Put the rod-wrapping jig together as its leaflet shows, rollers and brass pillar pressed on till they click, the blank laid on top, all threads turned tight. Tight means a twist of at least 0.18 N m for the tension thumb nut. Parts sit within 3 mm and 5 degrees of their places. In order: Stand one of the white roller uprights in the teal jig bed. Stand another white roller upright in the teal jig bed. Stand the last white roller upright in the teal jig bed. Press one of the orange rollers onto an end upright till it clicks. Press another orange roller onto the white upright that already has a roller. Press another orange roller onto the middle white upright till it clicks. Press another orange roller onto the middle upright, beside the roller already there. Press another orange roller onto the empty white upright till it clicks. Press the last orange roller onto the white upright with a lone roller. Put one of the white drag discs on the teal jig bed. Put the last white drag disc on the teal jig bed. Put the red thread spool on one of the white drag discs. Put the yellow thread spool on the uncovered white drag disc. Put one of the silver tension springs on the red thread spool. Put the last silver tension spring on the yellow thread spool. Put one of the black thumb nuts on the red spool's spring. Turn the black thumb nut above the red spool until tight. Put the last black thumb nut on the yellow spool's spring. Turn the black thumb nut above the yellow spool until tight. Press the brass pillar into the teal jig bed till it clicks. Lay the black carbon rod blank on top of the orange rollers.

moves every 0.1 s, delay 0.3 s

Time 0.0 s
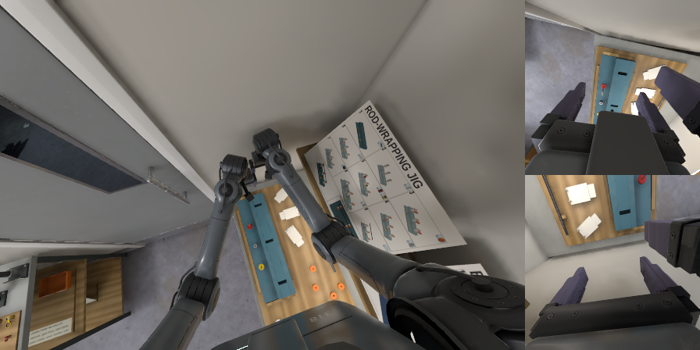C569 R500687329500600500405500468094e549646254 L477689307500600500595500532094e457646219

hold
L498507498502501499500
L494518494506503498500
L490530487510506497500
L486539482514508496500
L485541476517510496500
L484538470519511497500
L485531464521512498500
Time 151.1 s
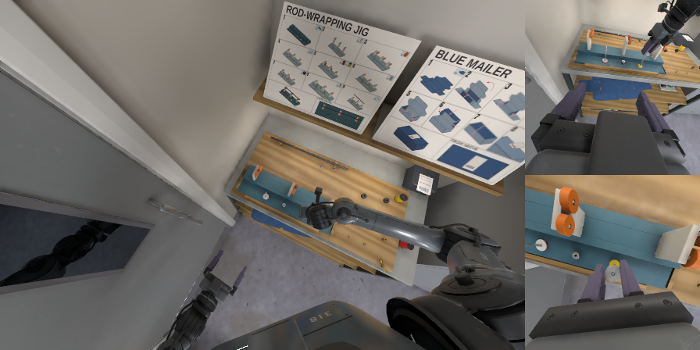C570 R547713290501596529600500495029e622625246 L470690241549542576584500446094e420618128

R500506500
R500513500
R499513500
R499509500
R500505500
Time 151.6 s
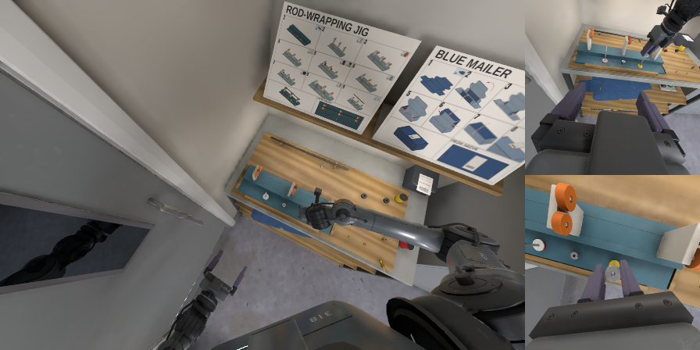C570 R547716290501596529600500495029e622625247 L470690241549542576584500446094e420618128

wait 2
R500503499
R500501498
R499501499
R499501500500500500500
hold
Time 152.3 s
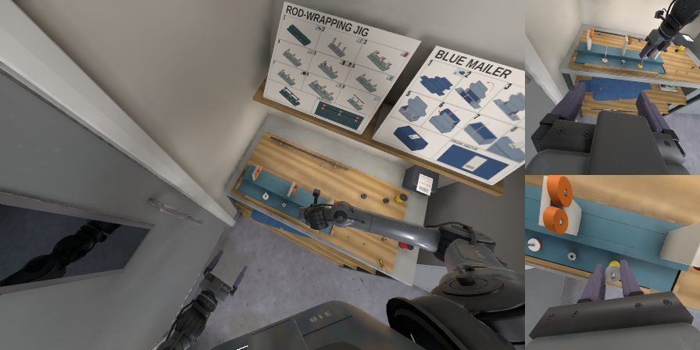C570 R547718290501596529600500495029e621626247 L470690241549542576584500446094e420618128

R499500501
R500500501
R501499501
hold
R501500500
R501500499
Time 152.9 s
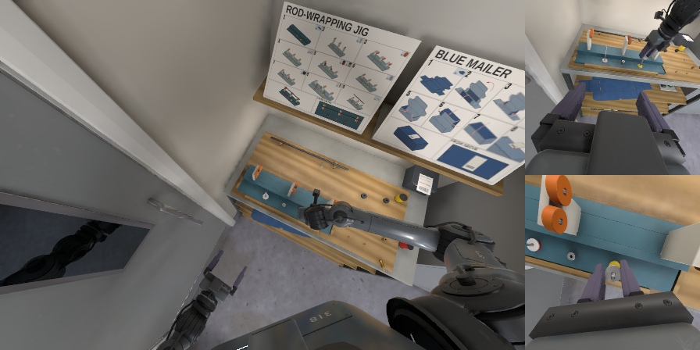C570 R547719290502596529600500495029e621626247 L470690241549542576584500446094e420618128

R500500498
hold
R499501499
R499502499
R500503500
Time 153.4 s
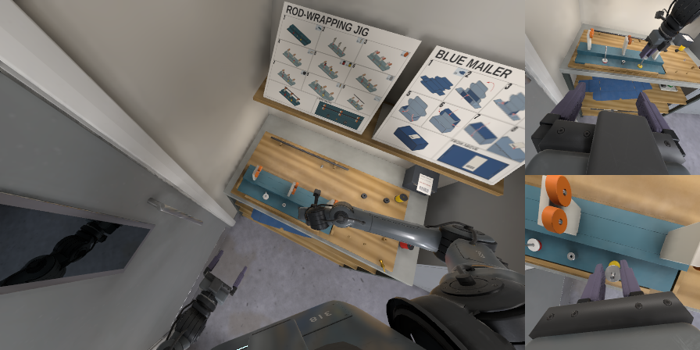C570 R547718290501596529600500495029e621625247 L470690241549542576584500446094e420618128

hold
hold
hold
R500510500
R500520500
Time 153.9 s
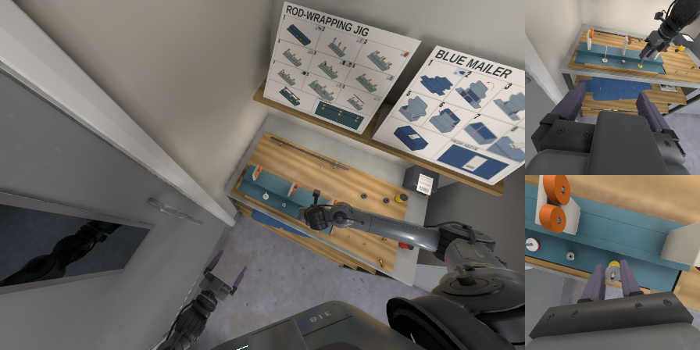C570 R547719290502596529600500495029e621626248 L470690241549542576584500446094e420618128

R500524500
R500523500
R500518500
R500511500
R500505500
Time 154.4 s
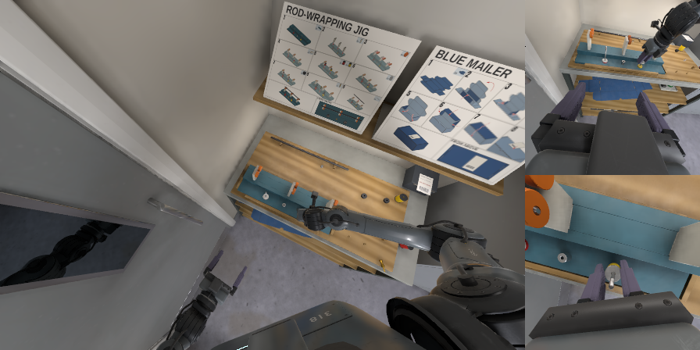C570 R547728290502596529600500495029e619627248 L470690241549542576584500446094e420618128

hold
hold
R500500500500500500511
hold
hold
hold
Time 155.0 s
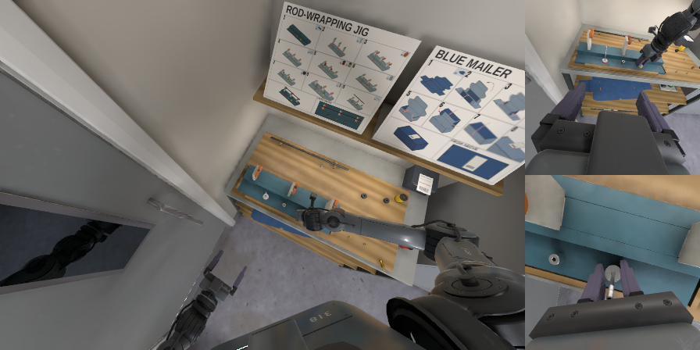C570 R547732290501596529600500495029e617629249 L470690241549542576584500446094e420618128

R500498500
R500489500
R500480500
R500472500
R500468500500500500515
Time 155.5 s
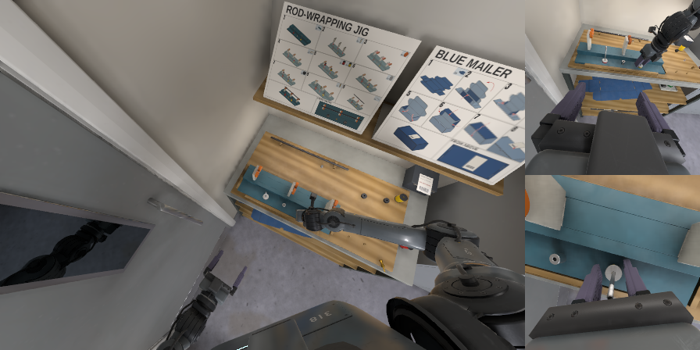C570 R547731290501596529600500495040e617629249 L470690241549542576584500446094e420618128

R500466500
R502466499500502500500
R510473496499510503500
R519482492498518506500
R532489485497523507500e522482478
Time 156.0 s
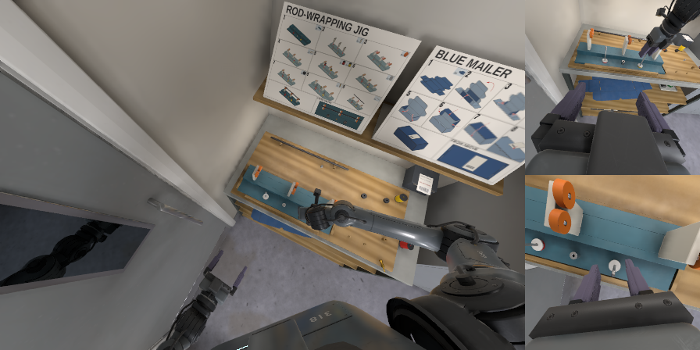C570 R547714290501596529600500495052e622625248 L470690241549542576584500446094e420618128

R542493481496526507500
R550497478496527507500
R553499477497527507500
R555501476497527507500
R556503476497526507500
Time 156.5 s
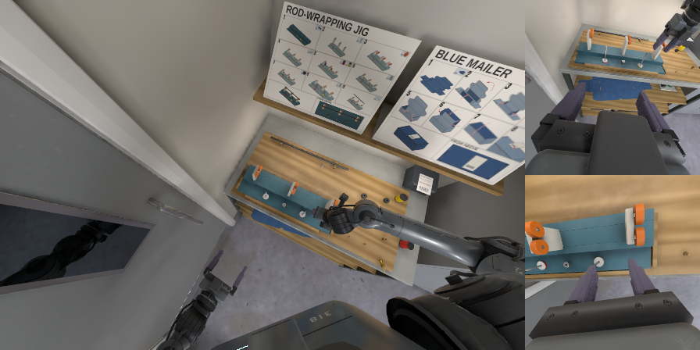C570 R563706282501597524589510456055e632616238 L470690241549542576584500446094e420618128

R555504477497526506500
R555505477496525506500
R555506478496525505500
R557506478496526504500e495471528
R557507478497526504500e497482515
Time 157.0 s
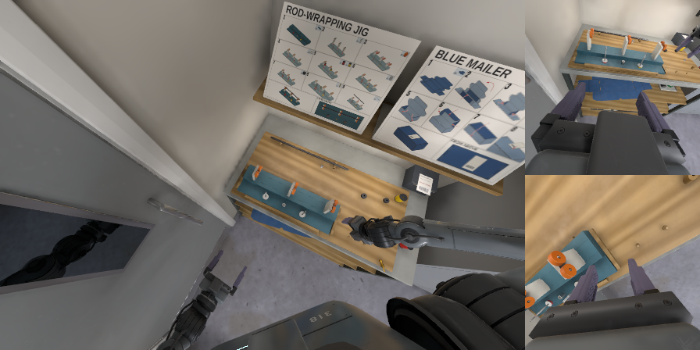C570 R593707268499598519554516418055e645583242 L470690241549542576584500446094e420618128

R557508480497525504500e500491505
R557510481496526504500e501497499
R557511482496526504500e502502494
R557512483496527503500
R556513485496528503500
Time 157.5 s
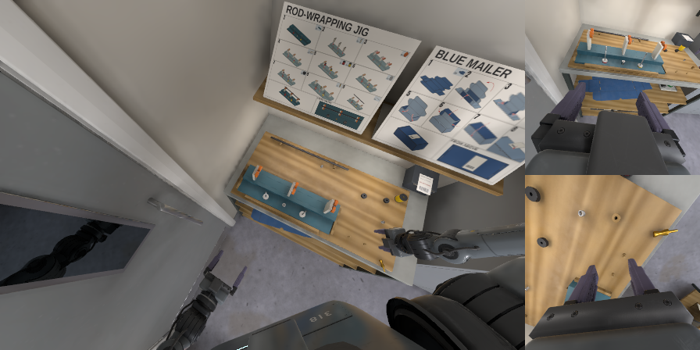C570 R621711256498599513513514402055e644569255 L470690241549542576584500446094e420618128

R553515491496528503500
R549517496495527502500
R537517504496523501500
R525515509497518501500
R512509507498510500500
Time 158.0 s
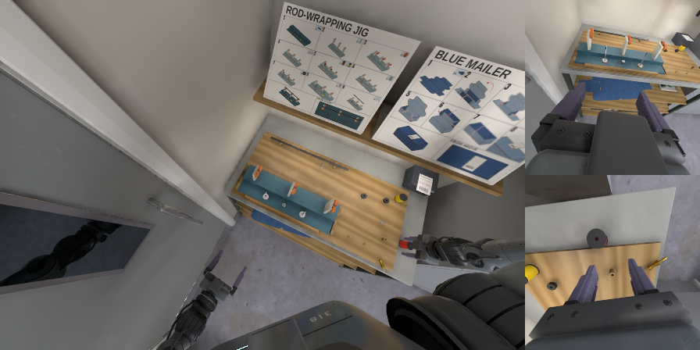C570 R655719247496600507456504410055e645574249 L470691241549542576584500446094e420618128

hold
hold
R500500500
R501502500
R501511500
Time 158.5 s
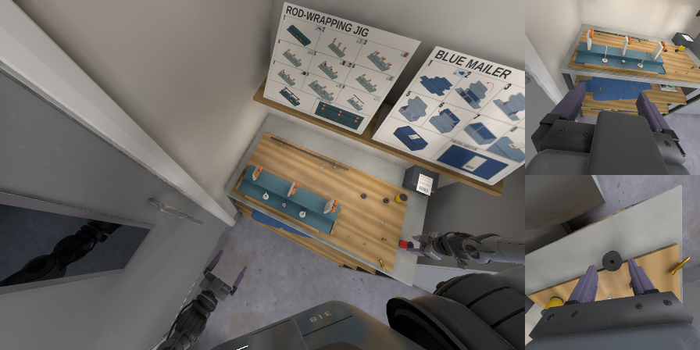C570 R664724249496600504437500422055e646581242 L470691241549542576584500446094e420618128

R500520499
R500522498499500500500
R501519498
R501515500
R500512499500500500475
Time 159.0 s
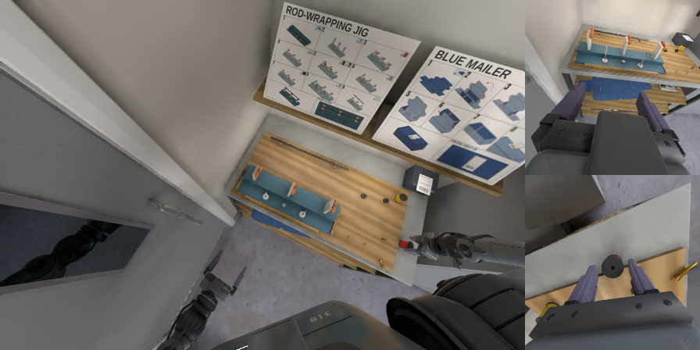C570 R665730249496600503437500422055e645587239 L470691241549542576584500446094e420618128

R500507500
hold
hold
hold
hold
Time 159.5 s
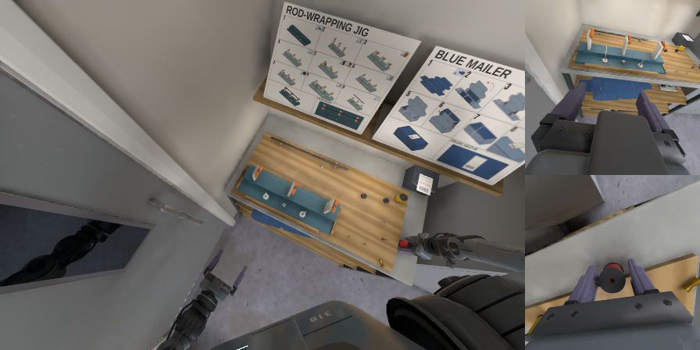C570 R665737249495600503437499422055e643595235 L470691241549542576584500446094e420618128

R500498500
R500489500
R500478501500499499500
R495471503501494499500
R486469505502489500500
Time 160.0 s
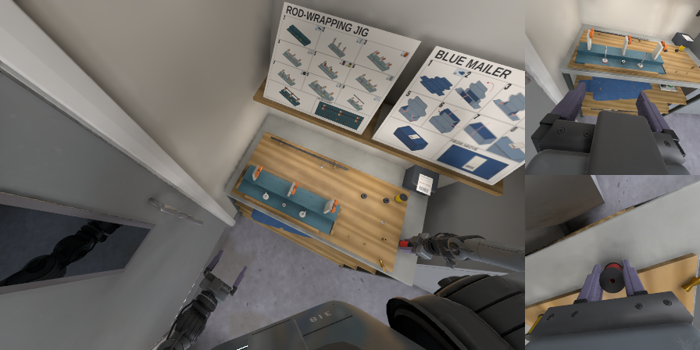C570 R665736249496600503437499422036e643595235 L470691241549542576584500446094e420618128

R469469510503483500500
R455471515503478499500
R447475518503477498500
R443480518503478499500
R442484519503479499500
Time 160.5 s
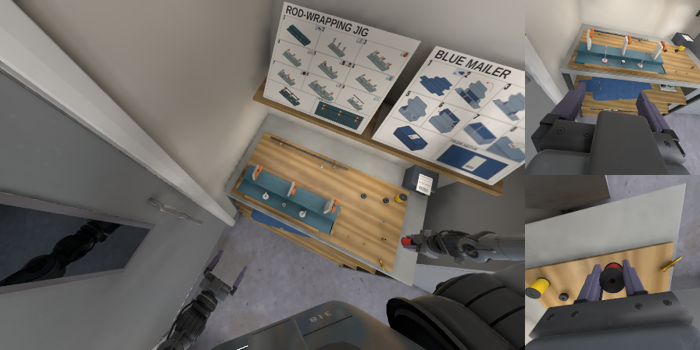C570 R655720252497600506455504411036e646577246 L470691241549542576584500446094e420618128

R442486519503479498500
R442488519503480498500
R441490520503481498500
R441491520503481497500
R441491519503481497500
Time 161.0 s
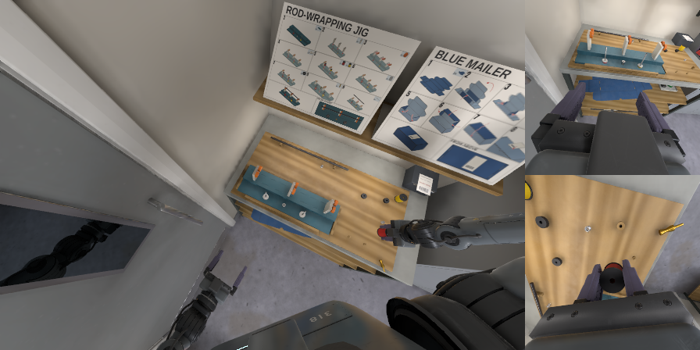C570 R627710263498599510492510401036e643566257 L470691241549542577584500446094e420618128

R441492519503481498500
R442493520503481497500
R441494520503482497500
R441495519502482497500
R441496519502481496500
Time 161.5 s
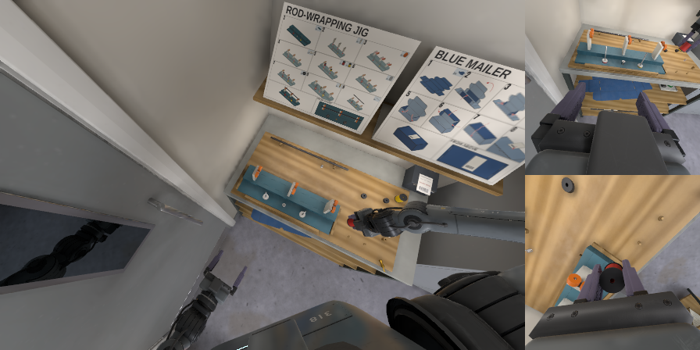C570 R591705276498599515533515407036e645577250 L470691241549542576584500446094e420618128

R441497519503481496500
R440497519503481496500
R440497519502481495500
R440498519502481495500e440541533
R440499519503480495500e443522546
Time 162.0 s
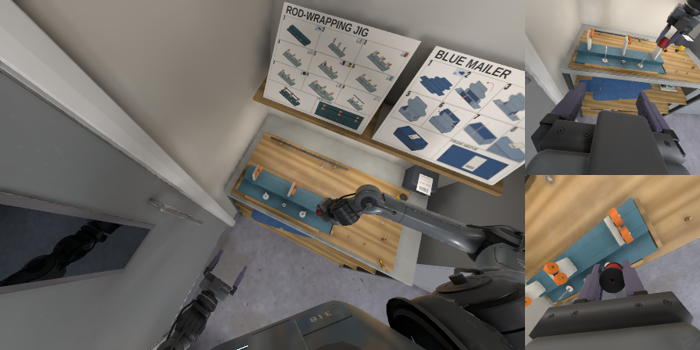C570 R559702287499598520565516425036e632614244 L470691241549542577584500446094e420618128

R441500520503479494500e445506554
R442501520502479494500e444494555
R442504520502478494500e444488549
R446507519503477494500e448492533
R459509514503479494500e461496518
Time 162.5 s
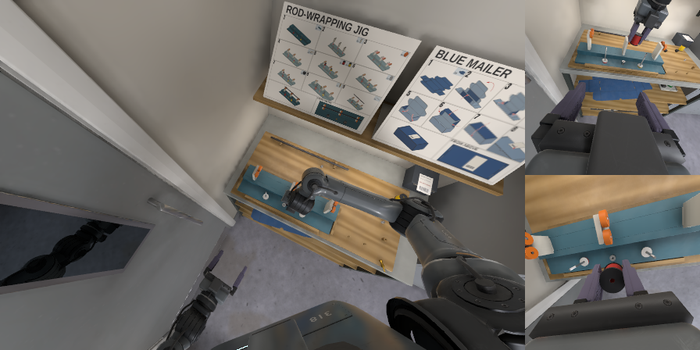C570 R526701299500597525590511457036e601631266 L470690241549542577584500446094e420618128

R474510507502483495500
R487508504501490497500
R495504501501496499500
hold
hold
